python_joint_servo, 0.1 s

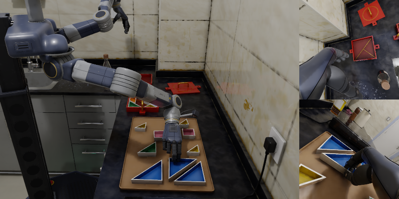R joints 48 85 -125 64 63 -98 141, 446 -524 28, -14 -28 -95, -43 -85 31, 0, tips 15 41 124, 23 54 125, 6 53 125, -10 40 59, -21 40 54. L joints -6 111 68 58 -84 -110 -52, 515 377 382, -38 0 -93, -93 0 38, 96, tips 15 12 123, 21 -106 124, 4 -106 125, -13 -107 122, -28 -104 102. Torso joints 554. Base. Camera 26 -1188 684, 37 81 -45, 91 -41 0
right.servo_j([0.830, 1.480, -2.176, 1.112, 1.097, -1.709, 2.452])
right.gripper.move(0.000)
right.move_thumb(0.015, 0.041, 0.124)
right.move_index(0.023, 0.054, 0.125)
right.move_middle(0.006, 0.053, 0.125)
right.move_ring(-0.010, 0.040, 0.059)
right.move_little(-0.021, 0.040, 0.054)
left.servo_j([-0.112, 1.934, 1.183, 1.014, -1.466, -1.927, -0.906])
left.gripper.move(0.096)
left.move_thumb(0.015, 0.012, 0.123)
left.move_index(0.021, -0.106, 0.124)
left.move_middle(0.004, -0.106, 0.125)
left.move_ring(-0.013, -0.107, 0.122)
left.move_little(-0.028, -0.104, 0.102)
torso.move(0.554)
base.move(0.000, 0.000, 0.000)

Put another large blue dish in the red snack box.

right.servo_j([0.835, 1.554, -2.176, 1.195, 1.126, -1.723, 2.446])
right.move_thumb(0.017, 0.058, 0.117)
right.move_index(0.021, 0.045, 0.121)
right.move_middle(0.006, 0.044, 0.120)
right.move_ring(-0.010, 0.041, 0.057)
right.move_little(-0.021, 0.041, 0.052)
left.servo_j([-0.111, 1.935, 1.183, 1.014, -1.466, -1.928, -0.906])
